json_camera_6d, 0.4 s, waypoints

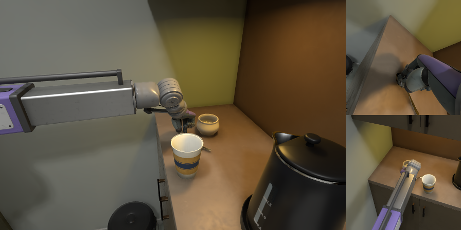R 37 82 713, 16 93 34, 26 -37 89, 0, tips 15 44 122, 23 51 120, 6 50 122, -8 29 64, -17 31 57. Camera 422, -2 -89 -46
{"arm": {"position": [0.037, 0.082, 0.713], "rotation": [-0.951, 0.055, 0.303, 0.263, -0.368, 0.892], "gripper": 0.000, "thumb": [0.015, 0.044, 0.122], "index": [0.023, 0.051, 0.120], "middle": [0.006, 0.050, 0.122], "ring": [-0.008, 0.029, 0.064], "little": [-0.017, 0.031, 0.057]}}

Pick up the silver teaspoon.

{"arm": {"position": [0.031, 0.082, 0.721], "rotation": [-0.784, -0.108, 0.611, 0.612, -0.296, 0.734], "gripper": 0.000, "thumb": [0.017, 0.059, 0.115], "index": [0.022, 0.048, 0.119], "middle": [0.006, 0.044, 0.119], "ring": [-0.008, 0.029, 0.064], "little": [-0.017, 0.031, 0.057]}}
